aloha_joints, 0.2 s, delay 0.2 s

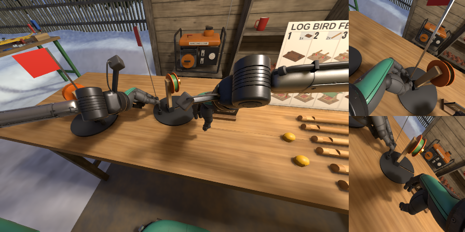R joints 129 38 -106 124 69 -62 70, 482 -6 58, -1 -1 -100, 91 42 -1, 40, tips 15 19 125, 23 74 126, 7 74 125, -10 40 66, -21 39 60. L joints 121 79 -111 137 37 -51 142, 546 172 78, 44 -67 -59, -76 -63 15, 4, tips 15 -34 124, 16 -60 125, 6 -46 62, -10 -43 56, -22 -42 51. Torso joints 125. Base. Head 11 30. Camera 215 18 356, 67 17 -72, 19 -98 -6
[2.120, 1.382, -1.936, 2.395, 0.639, -0.894, 2.471, 0.04, 0.015, -0.034, 0.124, 0.016, -0.060, 0.125, 0.006, -0.046, 0.062, -0.010, -0.043, 0.056, -0.022, -0.042, 0.051, 2.253, 0.663, -1.852, 2.170, 1.202, -1.089, 1.217, 0.42, 0.015, 0.019, 0.125, 0.023, 0.074, 0.126, 0.007, 0.074, 0.125, -0.010, 0.040, 0.066, -0.021, 0.039, 0.060, 0.125, 0.000, 0.000, 0.000, 0.198, 0.516]

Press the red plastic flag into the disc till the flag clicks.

[2.108, 1.380, -1.940, 2.391, 0.621, -0.888, 2.479, 0.00, 0.016, -0.043, 0.121, 0.017, -0.051, 0.122, 0.006, -0.046, 0.062, -0.010, -0.043, 0.056, -0.021, -0.041, 0.051, 2.253, 0.663, -1.852, 2.170, 1.202, -1.089, 1.217, 0.42, 0.015, 0.019, 0.125, 0.023, 0.074, 0.126, 0.007, 0.073, 0.125, -0.010, 0.040, 0.066, -0.022, 0.040, 0.059, 0.125, 0.000, 0.000, 0.000, 0.196, 0.517]
